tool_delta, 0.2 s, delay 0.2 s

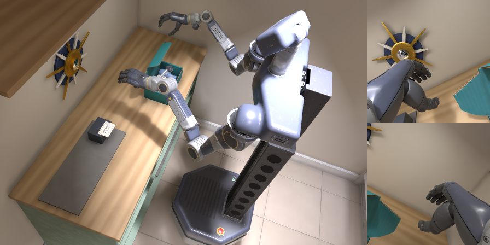R 48 1024 1431, -56 83 -4, -81 -53 26, 54, tips 15 12 125, 21 81 126, 4 81 126, -12 82 122, -28 84 109. L -102 1052 1036, -40 84 35, 82 50 -28, 54, tips 15 -13 124, 21 -81 125, 4 -82 125, -12 -82 122, -27 -84 109. Base. Camera 1234, 11 78 61, 99 -14 0

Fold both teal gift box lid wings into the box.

R498501531503501500499t500500500i500500500m500500500r500500500l500500500 L500500500500500500499t500500500i500500500m500500500r500500500l500500500 B500500500
